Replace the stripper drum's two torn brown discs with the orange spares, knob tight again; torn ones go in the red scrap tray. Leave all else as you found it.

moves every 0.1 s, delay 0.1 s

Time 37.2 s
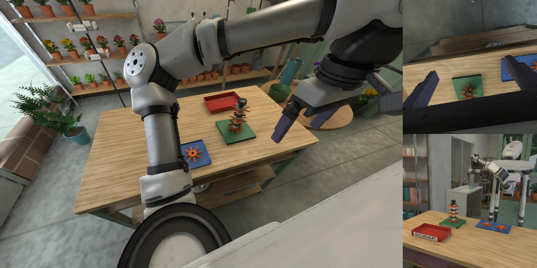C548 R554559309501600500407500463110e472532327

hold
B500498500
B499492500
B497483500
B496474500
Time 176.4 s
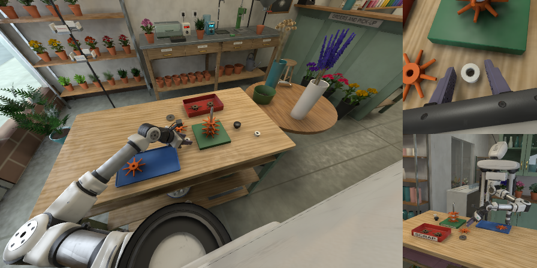C548 R479635367554571546565500424048e406600260

hold
R500500500500500500466
hold
hold
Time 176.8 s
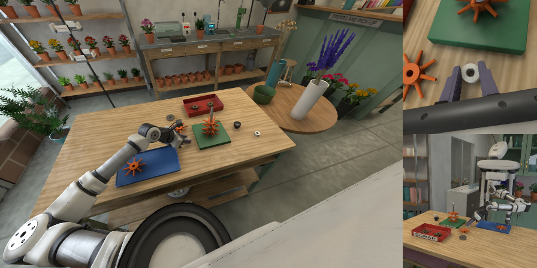C548 R479635367554571546565500424027e406600261

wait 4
R500489500
R500476501
R502463501
R505455502
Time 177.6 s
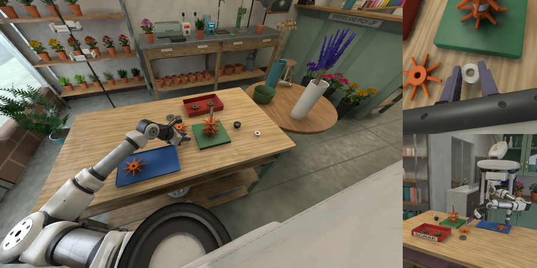C548 R480627367554571546565500424027e405595262

R511451504
R515451505
R520453507
R525456509
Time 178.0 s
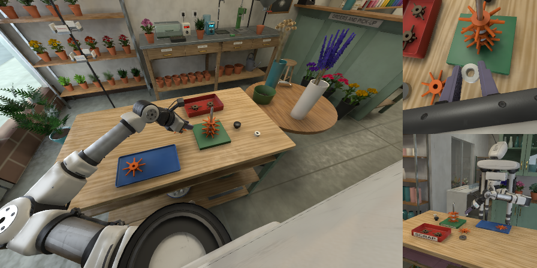C548 R485606369554571546565500424027e404583270

R530461512
R533464513
R536466514
R537469514
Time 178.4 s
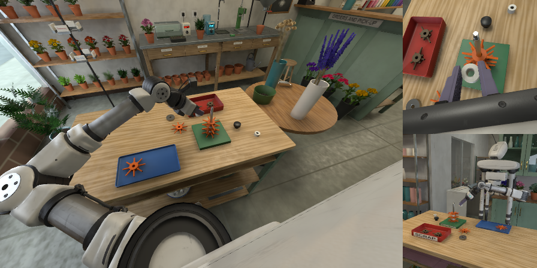C548 R499590374554571545565500424027e408571284

R532476512e515482530
R524485509
R514498506
R507509503
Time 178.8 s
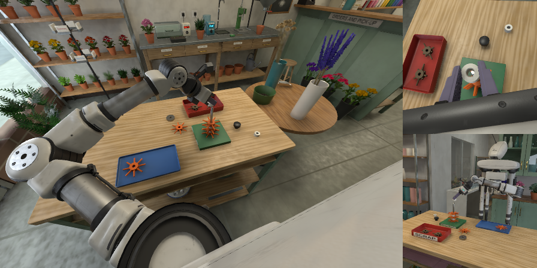C548 R510584379554571545565500424027e413565294

R503509501
R501504500
hold
hold
R500506500
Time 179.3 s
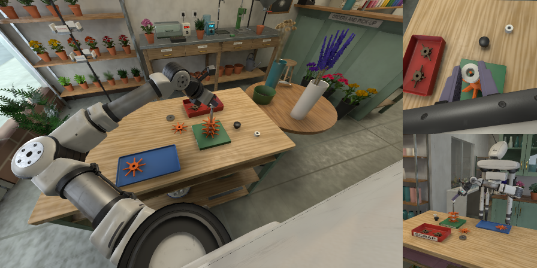C548 R510586379554571546565500424027e414566294

R500511499
R500514500
R499516500
R500523500
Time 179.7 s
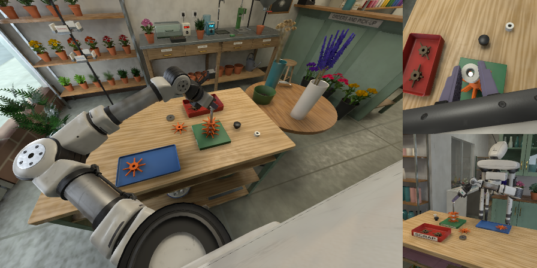C548 R510591379554571546565500424027e413569294

R500529500
R500535500
R500536500
R500529499
